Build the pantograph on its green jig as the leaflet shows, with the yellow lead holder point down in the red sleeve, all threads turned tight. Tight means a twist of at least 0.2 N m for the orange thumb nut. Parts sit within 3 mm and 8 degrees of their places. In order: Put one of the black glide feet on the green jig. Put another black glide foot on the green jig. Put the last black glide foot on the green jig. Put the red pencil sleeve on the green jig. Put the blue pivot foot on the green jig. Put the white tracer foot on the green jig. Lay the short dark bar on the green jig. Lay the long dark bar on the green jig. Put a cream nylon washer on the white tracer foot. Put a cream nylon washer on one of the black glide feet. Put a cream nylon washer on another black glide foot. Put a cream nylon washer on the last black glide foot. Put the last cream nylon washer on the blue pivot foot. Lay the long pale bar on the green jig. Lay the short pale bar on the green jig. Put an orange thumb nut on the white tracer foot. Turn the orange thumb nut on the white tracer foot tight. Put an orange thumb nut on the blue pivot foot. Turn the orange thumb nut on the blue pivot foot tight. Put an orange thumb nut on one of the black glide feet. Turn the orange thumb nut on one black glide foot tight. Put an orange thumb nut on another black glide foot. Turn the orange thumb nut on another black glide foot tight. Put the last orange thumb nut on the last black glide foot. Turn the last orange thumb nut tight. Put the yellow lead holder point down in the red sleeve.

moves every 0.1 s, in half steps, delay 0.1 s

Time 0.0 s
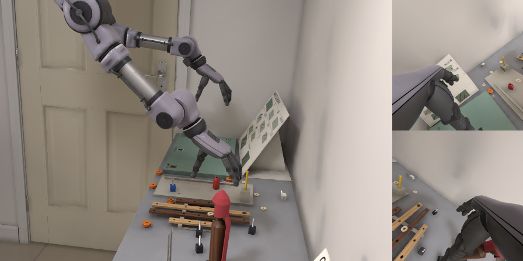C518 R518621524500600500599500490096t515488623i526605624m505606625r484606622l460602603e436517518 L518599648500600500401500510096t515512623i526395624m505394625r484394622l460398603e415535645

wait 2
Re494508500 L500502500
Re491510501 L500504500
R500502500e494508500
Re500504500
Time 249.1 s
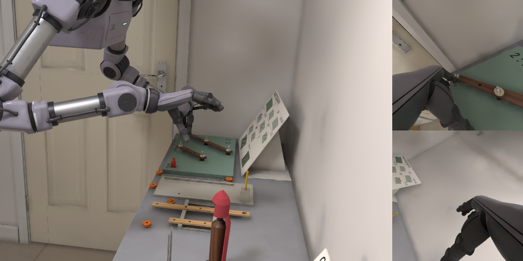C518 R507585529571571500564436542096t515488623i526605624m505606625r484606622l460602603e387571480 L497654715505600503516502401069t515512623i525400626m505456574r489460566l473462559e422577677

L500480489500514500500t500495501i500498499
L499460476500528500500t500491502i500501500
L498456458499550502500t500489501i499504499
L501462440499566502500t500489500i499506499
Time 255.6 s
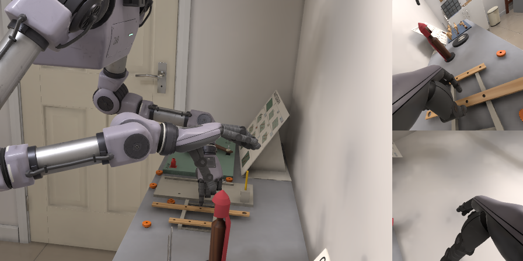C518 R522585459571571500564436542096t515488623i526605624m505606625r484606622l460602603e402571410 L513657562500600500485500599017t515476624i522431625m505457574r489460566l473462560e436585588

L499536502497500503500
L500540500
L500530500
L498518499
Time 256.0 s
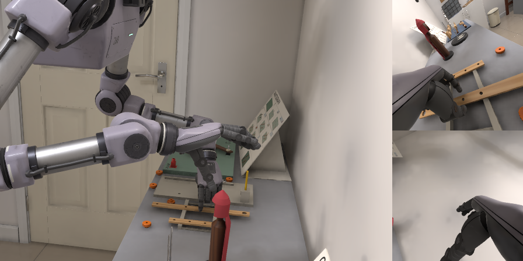C518 R522585459571571500564436542096t515488623i526605624m505606625r484606622l460602603e402571410 L513663562499600499485501599017t515476624i522431625m505457574r489460566l473462560e438586587

hold
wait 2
Lt500498500i500501500
Lt500495500i500504500
hold
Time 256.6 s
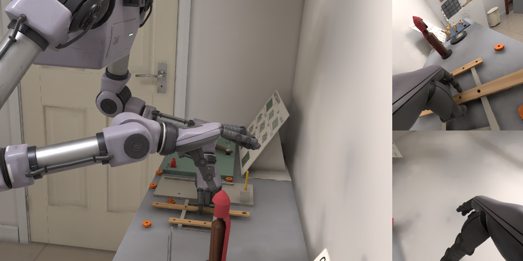C518 R522585459571571500564436542096t515488623i526605624m505606625r484606622l460602603e401571410 L513665562499600499485501599017t515476624i522431625m505457574r489460566l473462560e438587586

Lt500496500i500505500
Lt500496500i500505500
Lt500496500i500505500
Lt500498499i500503499
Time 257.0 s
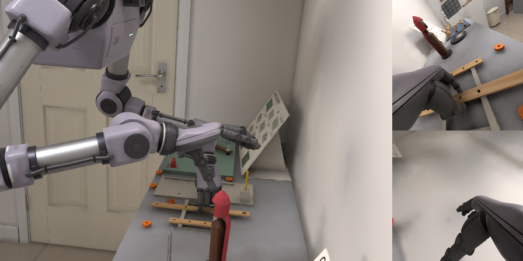C518 R522585459571571500564436542096t515488623i526605624m505606625r484606622l460602603e402571410 L512665562499600499485501599010t515471624i522436626m505457574r489460566l473462560e438587586

Lt501490497i499510496m500500498r500500498l500500498
Lt502482494i499518493m500500497r500500497
Lt502479493i498519492m500500497l500500497
Lt503479493i498519492m500500497r500500497
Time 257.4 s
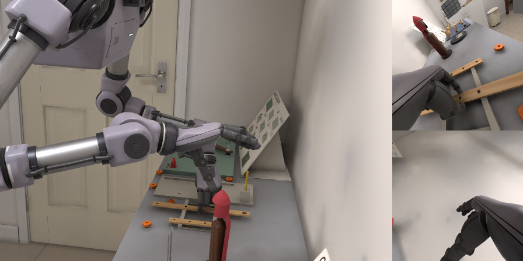C518 R522585459571571500564436542096t515488623i526605624m505606625r484606622l460602603e402571410 L512665562499600499485501599007t514469624i522438625m505456573r489460565l473462558e438587586

Lm500500497r500500497l500500498
Lt506480493m500500497l500500498
Lm500500497r500500497l500500498
hold
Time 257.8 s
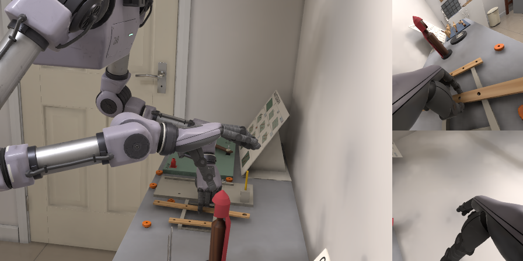C518 R522585459571571500564436542096t515488623i526605624m505606625r484606622l460602603e402571410 L512665562499600499485501599006t513468624i522439625m505456569r489460561l473462556e438587586

L500496500m500500497r500499497l500499498
L496472505500496500500
L488450514500486500500m500500497r500499498l500499498
L462446541502458501500
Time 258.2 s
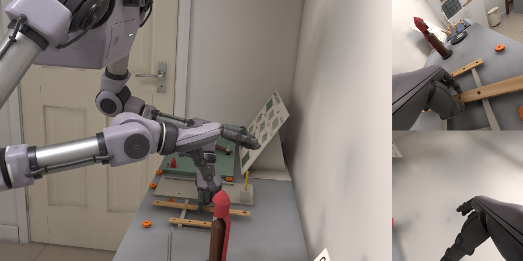C518 R522585459571571500564436542096t515488623i526605624m505606625r484606622l460602603e402571410 L512663562499600499484501599006t514468624i522439625m505456566r488459558l473462554e437586587

L437456565502430501500
L424466579500412500500m500499498r500499499l500499498
L431474580499410497500
L443480576499412497500
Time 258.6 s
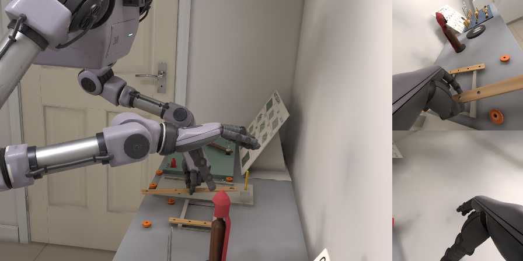C518 R522585459570571501564436542096t515488623i526605624m505606625r484606622l460602603e402571410 L501654574499600500444500583006t514468624i522439625m505456564r488459557l473461552e418571604

L449484572501418498500
L462488562501430498500
L471492551501442498500
L480496544501450498500
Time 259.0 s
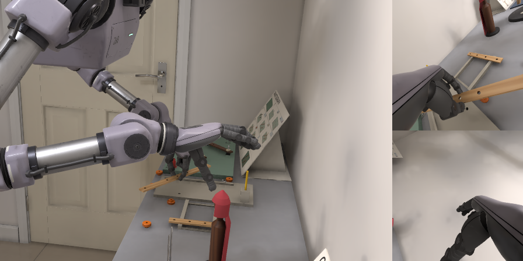C518 R522585459571571501564436542096t515488623i526605624m505606625r484606622l460602603e402571410 L491650589500600498408500538007t514468624i522439625m505455562r488458556l472460551e403555609

L482496540503454499500
L482496540503454499500
L483498541503454499500
L488498540501454498500
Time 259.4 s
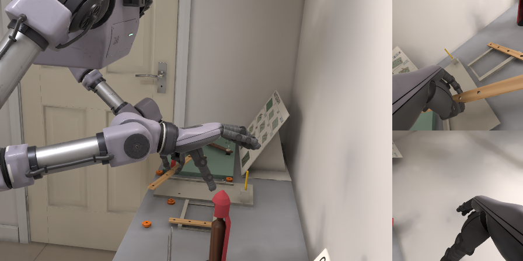C518 R522585459571571500564436542096t515488623i526605624m505606625r484606622l460602603e402571410 L487648597500600499400500505007t514468624i522439625m505455562r488458556l472460551e399551608

L490496539499456497500t506480493i498519492r500499499l500499500
L491496548500446500500
L493494566500426500500
L496494578500412500500
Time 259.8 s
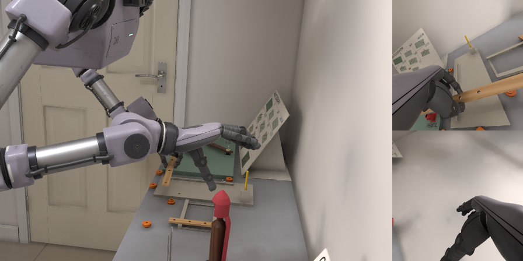C518 R522585459571571500564436542096t515488623i526605624m505606625r484606622l460602603e402571410 L484648607501600499404501470007t514469624i522439625m505455562r488457555l472460551e400548612

L503494583501408498500
L511494584502406501500
L519494586502404501500
L527496582502408501500
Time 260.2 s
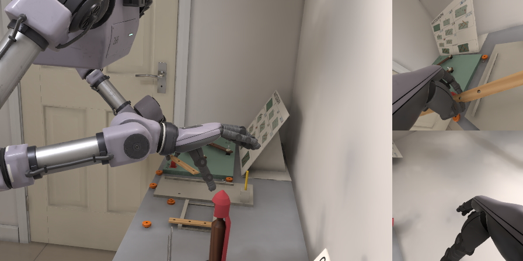C518 R522585459571571500564436542096t515488623i526605624m505606625r484606622l460602603e401571410 L485646624502600499443501418007t515469624i522439625m505455562r488457555l472459551e404551613

L533498585502404501500
L541498586499404502500
L550498585499404502500
L557498584501408503500
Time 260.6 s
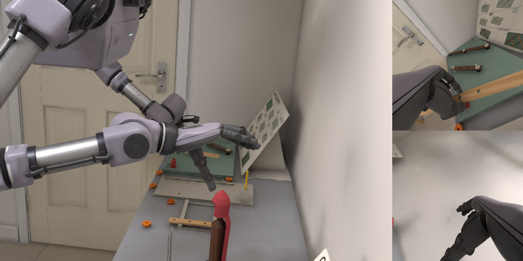C518 R522585459571571500564436542096t515488623i526605624m505606625r484606622l460602603e401571410 L491646642503600501507500400007t515469624i522439625m505455562r488457555l472459551e419558619

L560500576499414502500
L561502572499418502500
L557504562499430502500
L547510545499446502500
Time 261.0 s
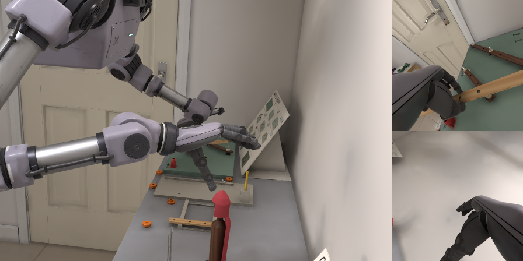C518 R522585459571571500564436542096t515488623i526605624m505606625r484606622l460602603e401571410 L503646659502600502564500423007t515469624i522439625m505455562r488457555l472459551e444566621

L531522525500468500500
L513526510500484500500
L504518500
hold
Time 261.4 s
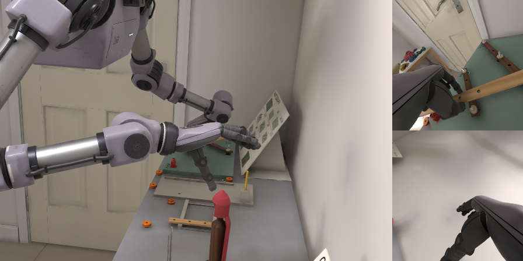C518 R522585459571571500564436542096t515488623i526605624m505606625r484606622l460602603e401571410 L509649666501600502583501444007t515469624i522439625m505455562r488457555l472459551e462572615

hold
hold
hold
hold
hold
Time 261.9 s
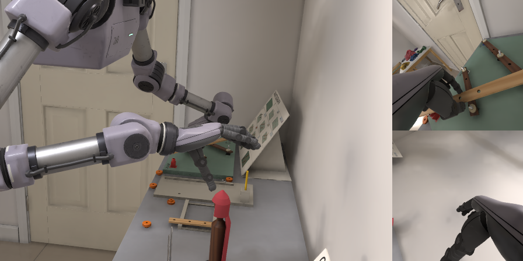C518 R522585459571571500564436542096t515488623i526605624m505606625r484606622l460602603e401571410 L510650666501600502583501445007t515469624i522439625m505455562r488457555l472459551e463572615

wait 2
L510508497498508499500
L519516495497514501500
L519520495497514501500
L512516496498508499500
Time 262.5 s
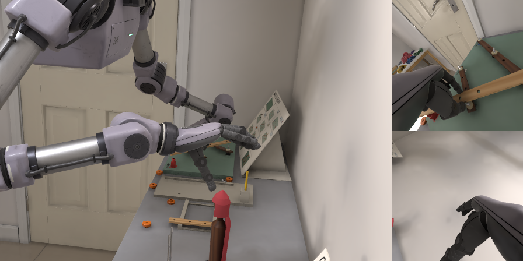C518 R522585459571571500564436542096t515488623i526605624m505606625r484606622l460602603e402571410 L512652665500600501580500439007t515469624i522439625m505455562r488457555l472459551e464574613

L504514500
L500512500
L501516498
L501520498
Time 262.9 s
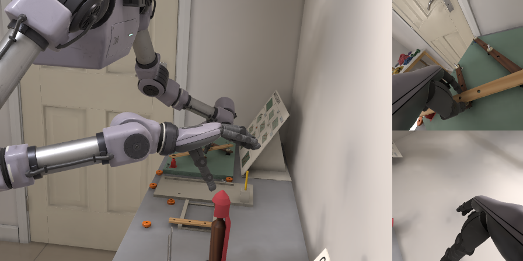C518 R522585459571571500564436542096t515488623i526605624m505606625r484606622l460602603e402571410 L513655665501600500578499438007t515469624i522439625m505455562r488457555l472459551e467575610

L500520500
L500516500
hold
L500502500
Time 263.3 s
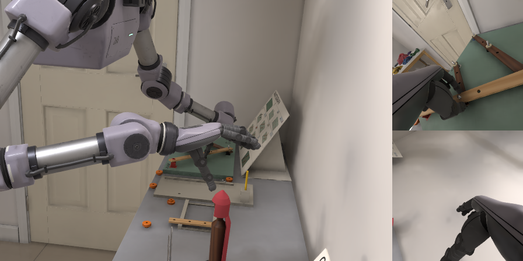C518 R522585459571571500564436542096t515488623i526605624m505606625r484606622l460602603e402571410 L513659665501600500578499438007t515469624i522439625m505455562r488457555l472459551e470576608

hold
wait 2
Lt503485495i499515495
Lt501495499i500505499
Lt500501500i500499500
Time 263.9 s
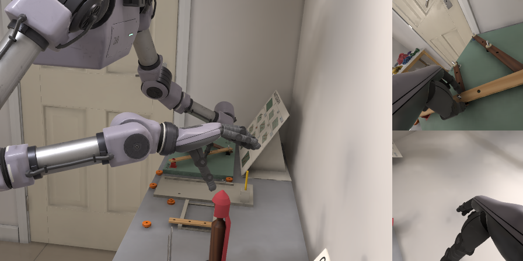C518 R522585459571571500564436542096t515488623i526605624m505606625r484606622l460602603e401571410 L513659665501600500578499438007t515469624i522439625m505455562r488457555l472459551e470576608

hold
Li500499500
Lt501500500i500499500
Lt500502500i500497500
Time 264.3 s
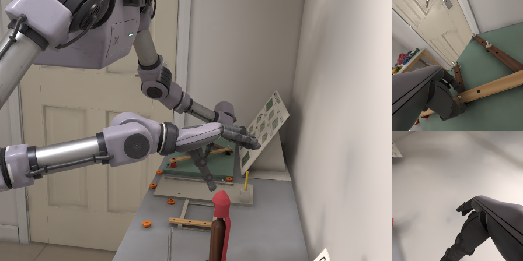C518 R522585459571571500564436542096t515488623i526605624m505606625r484606622l460602603e402571410 L513659665501600500578499438010t515471624i522437625m505455562r488457555l472459551e470576608

Lt500504500i500496500
Li500496500
Lt500502500i500496500
hold
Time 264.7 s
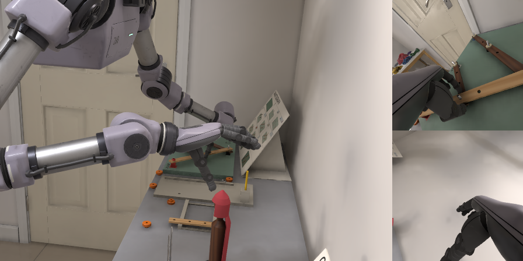C518 R522585459571571500564436542096t515488623i526605624m505606625r484606622l460602603e402571410 L513659665501600500578499438015t515475624i522433625m505455562r488457555l472459551e470576608

hold
L500496500
L502472501
L500448496500506500500i500501500m500501504r500501503l500501503
L499452465500536500500t500501500m500502507r500501505l500501504
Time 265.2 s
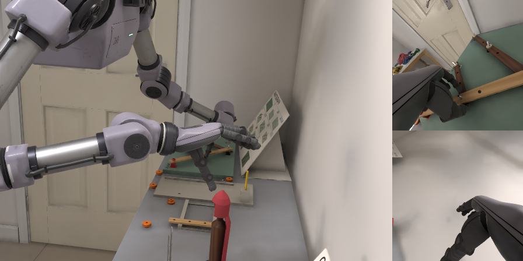C518 R522585459571571500564436542096t515488623i526605624m505606625r484606622l460602603e402571410 L513657665501600500578499438017t515475624i522431625m505455562r488457555l472459551e468576609

L497476428500566500500m500502508r500501506l500501504
L493492400499584502500m500500506r500501505l500501504
L494496394497592501500m500499505r500501505l500501504
L497498395498594499500r500501504l500501504
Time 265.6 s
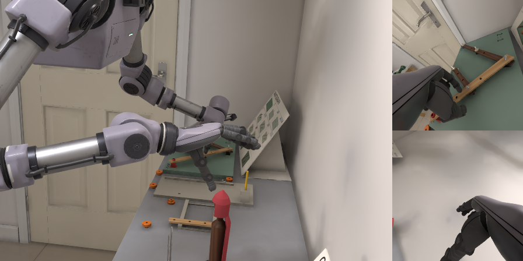C518 R522585459571571500564436542096t515488623i526605624m505606625r484606622l460602603e402571410 L513650653500600501548500412016t515475624i522432625m505457571r488458561l473461555e449575611

L497498395498594499500r500501503l500501503
L497500395498594499500i500499500m500500501
L495500394498594499500
L495500394498594499500
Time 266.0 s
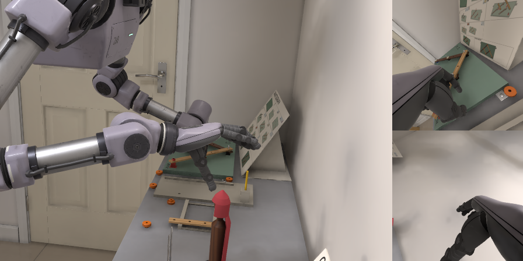C518 R522585459571571500564436542096t515488623i526605624m505606625r484606622l460602603e402571410 L512649631500600500483500401016t515476624i522432625m505456574r489460566l473462560e430576604

L497500397498592499500
L497502397499592497500
L497502395499596497500
L497502395498594499500
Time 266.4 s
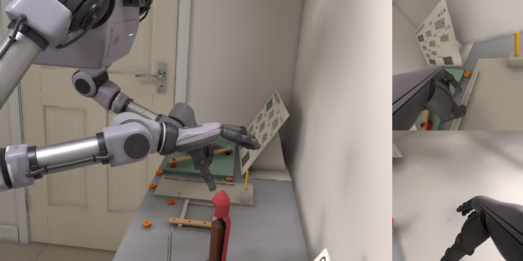C518 R522585459571571500564436542096t515488623i526605624m505606625r484606622l460602603e402571410 L512649609499600500425500434017t515476624i522431625m505457574r489460566l473462560e416574596

L497500395498594499500
L497502395498594499500
L497504397498592499500
L499502396496594498500
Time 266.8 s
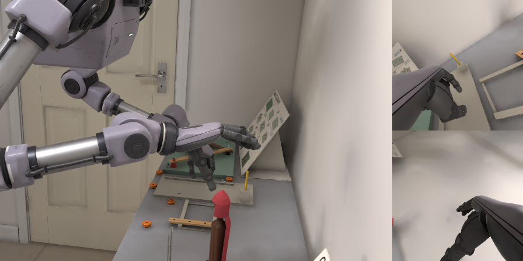C518 R522585459571571500564436542096t515488623i526605624m505606625r484606622l460602603e401571410 L511650587499600501400499495017t515476624i522431625m505457574r489460566l473462560e411575589

L499502396496594500500
L497504395497594501500
L497506397497592501500
L498506398496590500500
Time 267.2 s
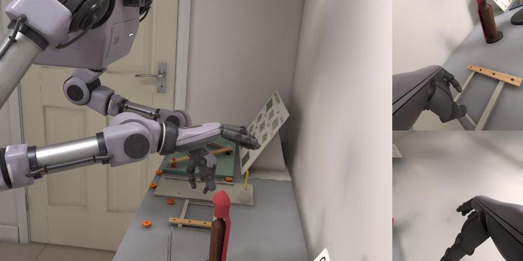C518 R522585459571571500564436542096t515488623i526605624m505606625r484606622l460602603e401571411 L511651566500600502419499558017t515476624i522431625m505457574r489460566l473462560e415579583

L500508405496586500500
L500510416497574501500
L500512431497562501500
L499522454499542502500
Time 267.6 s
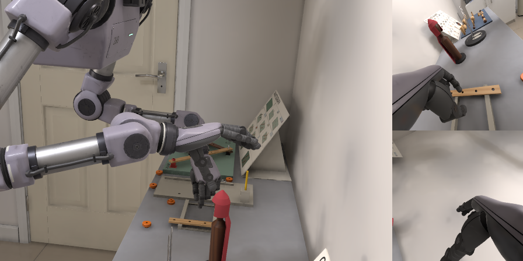C518 R522585459571571500564436542096t515488623i526605624m505606625r484606622l460602603e401571411 L510653547501600501466499594017t515476624i522431625m505457574r489460566l473462560e426587569

L499530476499522502500
L499524491
hold
hold
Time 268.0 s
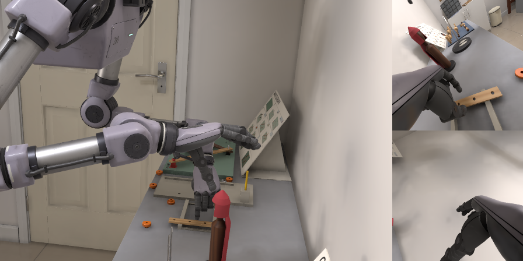C518 R522585459571571500564436542096t515488623i526605624m505606625r484606622l460602603e401571410 L510658540500600500485500599017t515476624i522431625m505457574r489460566l473462560e432590562

hold
hold
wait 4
L500518500499502502500
L500536500497502501500
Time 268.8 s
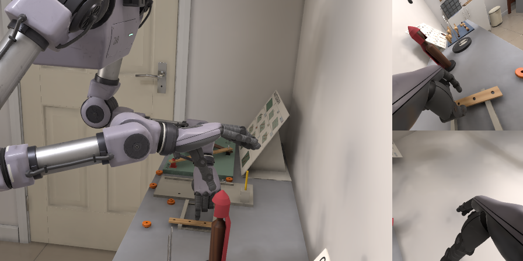C518 R522585459571571500564436542096t515488623i526605624m505606625r484606622l460602603e402571410 L510658540500600500485500599017t515476624i522431625m505457574r489460566l473462560e432590562

L502538501
L500528500
L500516500
hold
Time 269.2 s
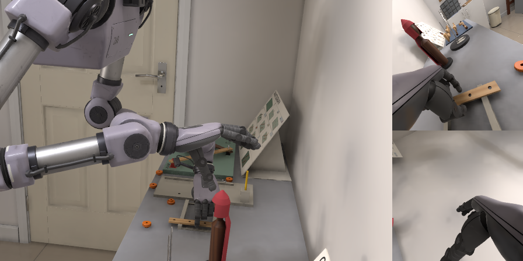C518 R522585459571571500564436542096t515488623i526605624m505606625r484606622l460602603e401571410 L510665540499600499486501599017t515476624i522431625m505457574r489460566l473462560e435590563

L500500500
hold
Lt500499500
Lt500496500i499503500
Li499507500
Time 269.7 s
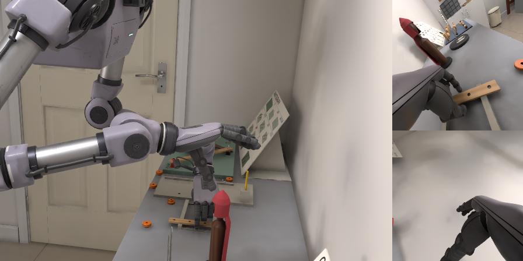C518 R522585459571571500564436542096t515488623i526605624m505606625r484606622l460602603e401571410 L510665540500600499486501599016t515475624i522431625m505457574r489460566l473462560e435590562

Lt500496500i499509500
Lt500496500i500503500
Lt500499500i500499500
Lt501493498i500505498m500500499l500500499
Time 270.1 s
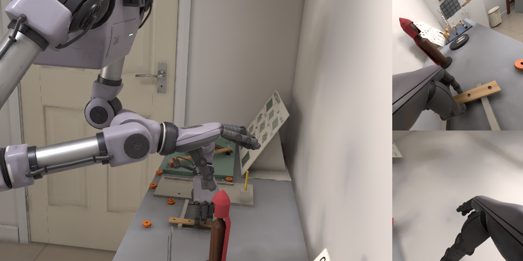C518 R522585459571571500564436542096t515488623i526605624m505606625r484606622l460602603e402571410 L510665540500600499486501599010t515471624i522437625m505457574r489460566l473462560e435590562

Lt502486496i499515495m500500497r500500497l500500497
Lt502481494i498521492
Lm500500497r500500497
Lt503481494m500500497r500500497l500500498
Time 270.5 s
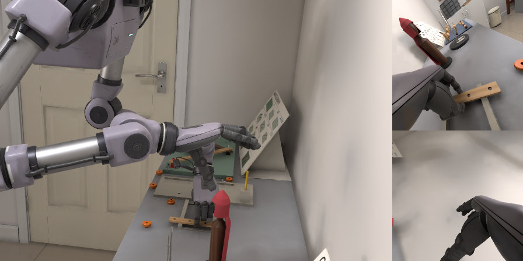C518 R522585459571571500564436542096t515488623i526605624m505606625r484606622l460602603e402571410 L510665540500600499486501599007t513469624i522439625m505457571r489460563l473462557e435590562

Lm500500497l500500498
Lt505480494m500500497r500500497l500500498
L500496500m500500497r500499497l500500498
L502472501
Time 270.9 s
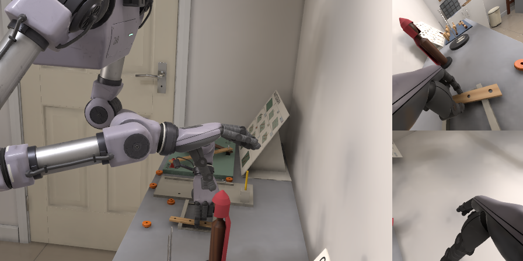C518 R522585459571571500564436542096t515488623i526605624m505606625r484606622l460602603e402571410 L510665540500600499486501599007t513469624i522439625m505456568r489460560l473462555e435590562

L503444503m500500497r500499497l500499498
L512420513500496500500
L520410525500492500500
L532422539500490500500t506480493m500499498r500499499l500499498
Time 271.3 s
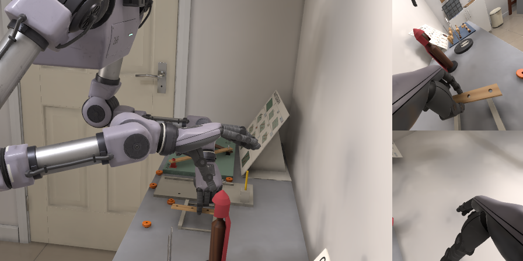C518 R522585459571571500564436542096t515488623i526605624m505606625r484606622l460602603e402571410 L512652542500600499484501599007t513469624i522439625m505456564r488459557l473461553e433590564

L538446544499488502500
L539472542499488502500
L530494534500492500500
L516502519500496500500
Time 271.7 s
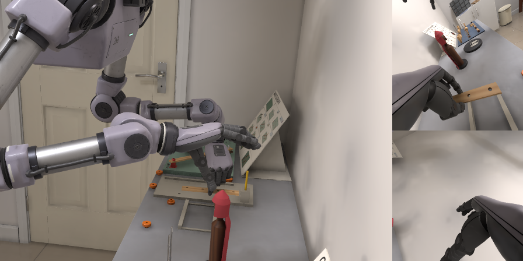C518 R522585459571571501564436542096t515488623i526605624m505606625r484606622l460602603e402571410 L519643550499600499476501597007t514469624i522439625m505455563r488458556l472461551e436589576

L506502507500498500500
hold
hold
B500501500
B500506504
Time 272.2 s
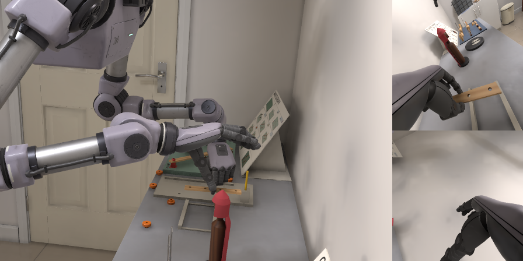C518 R522585459571571500564436542096t515488623i526605624m505606625r484606622l460602603e402571410 L520643552500600499475501597007t514469624i522439625m505455563r488458556l472461551e438588580

B500516512
B499529521
B499541529
B498551535
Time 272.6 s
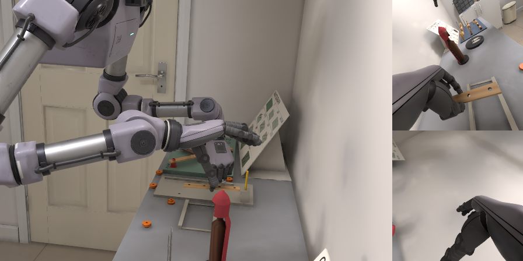C518 R524585467571571502563436544096t515488623i526605624m505606625r484606622l460602603e405571415 L519643560500600499472501596007t514469624i522439625m505455563r488458556l472461551e436588586

B498557540
B497562545
B497566548
B496567548
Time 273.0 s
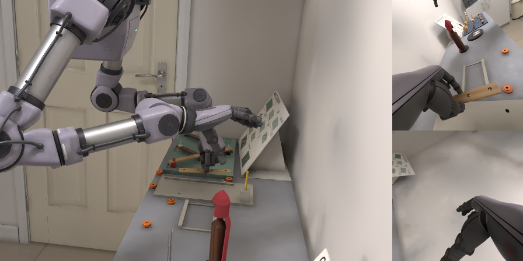C518 R529585501570571511557436551096t515488623i526605624m505606625r484606622l460602603e417571435 L514643593500600499461501592007t514469624i522439625m505455563r488458556l472461551e428588608

B497566547
B497562544
Lt506481493i498519492r500499500l500499500 B497557541
B498550536
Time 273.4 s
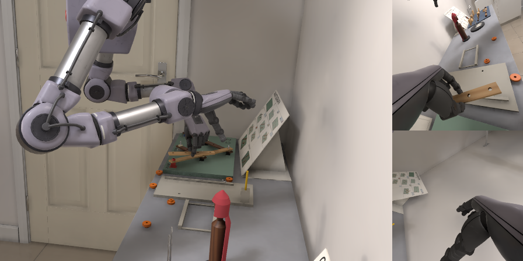C518 R529585542568571520550436558096t515488623i526605624m505606625r484606622l460602603e427571461 L502643631500600499449501586007t514469624i522439625m505455563r488458556l472461551e414588634

B499539528
B499528520
B500517512
hold
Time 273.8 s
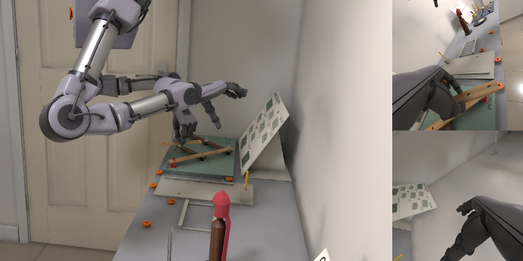C518 R527585568566571526545436562096t515488623i526605624m505606625r484606622l460602603e432571478 L491643654500600499441501581007t515469624i522439625m505455563r488457556l472460551e404588649

hold
hold
hold
hold
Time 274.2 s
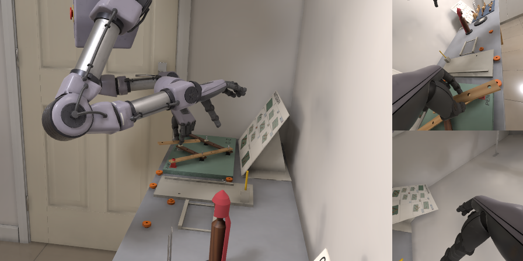C518 R526585569565571527544436563096t515488623i526605624m505606625r484606622l460602603e433571479 L490643655500600499441501580007t515469624i522439625m505455563r488457556l472460551e403588650

hold
hold
L504494521500496500500
L512486546500490500500
